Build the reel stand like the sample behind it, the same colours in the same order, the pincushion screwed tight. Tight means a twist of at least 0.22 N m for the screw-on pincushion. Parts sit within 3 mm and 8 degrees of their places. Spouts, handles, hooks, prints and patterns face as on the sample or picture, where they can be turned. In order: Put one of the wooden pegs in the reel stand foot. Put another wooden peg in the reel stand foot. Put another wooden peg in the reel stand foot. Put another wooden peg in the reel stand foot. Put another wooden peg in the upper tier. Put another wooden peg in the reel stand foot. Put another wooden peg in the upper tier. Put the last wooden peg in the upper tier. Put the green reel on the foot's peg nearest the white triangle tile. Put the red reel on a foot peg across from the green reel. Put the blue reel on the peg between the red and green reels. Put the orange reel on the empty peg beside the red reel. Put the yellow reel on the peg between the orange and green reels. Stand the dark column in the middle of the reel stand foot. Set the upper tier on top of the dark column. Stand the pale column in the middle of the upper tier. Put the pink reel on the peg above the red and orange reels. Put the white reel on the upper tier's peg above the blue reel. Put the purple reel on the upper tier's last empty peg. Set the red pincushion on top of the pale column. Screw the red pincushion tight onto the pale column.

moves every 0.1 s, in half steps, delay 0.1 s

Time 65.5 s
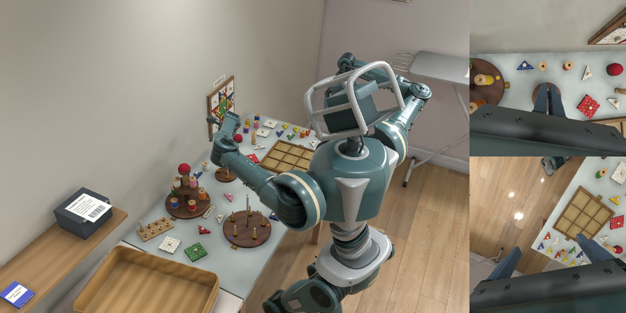C538 R609736638500600499403500475110e671699601 L473777616469590530570501571005e486709526

L500578500
L500552500
L500522500
hold
hold
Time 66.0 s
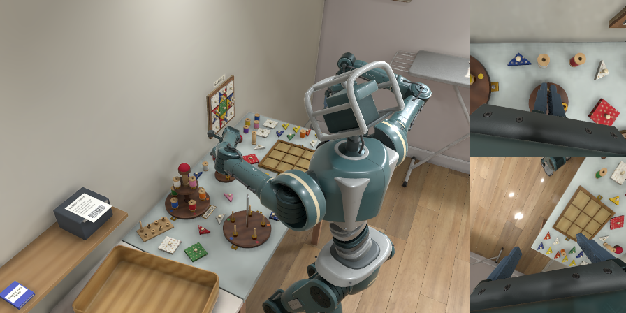C538 R609736638500600499403500475110e671699601 L473792616469590529570501571005e489720528

L501502498
L501506498498500499500
L499512497
L501516498
L500518500
L500520500
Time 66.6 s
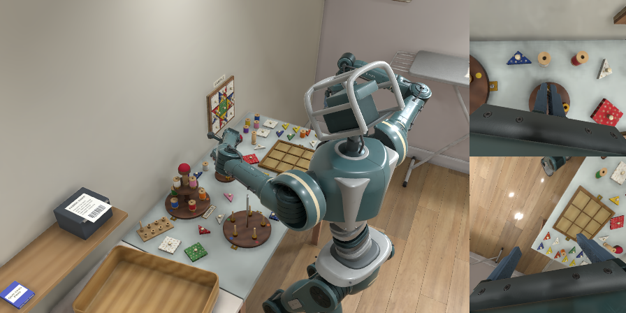C538 R609736638500600499403500475110e671699601 L473794616469591529570501571005e489721528

L499524502
L499524502
L497520501
hold
L500508500
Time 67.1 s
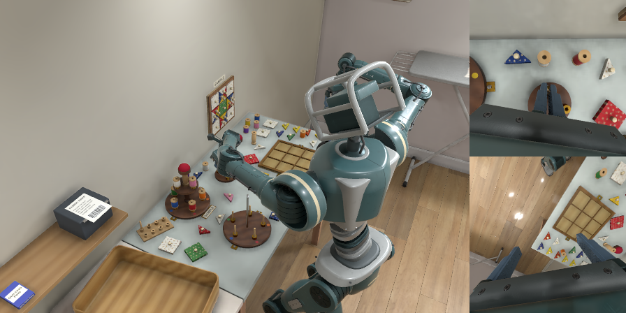C538 R609736638500600499403500475110e671699601 L473796616469591529570501571005e491723529

L501502498
hold
hold
hold
L501502498500500500510
hold
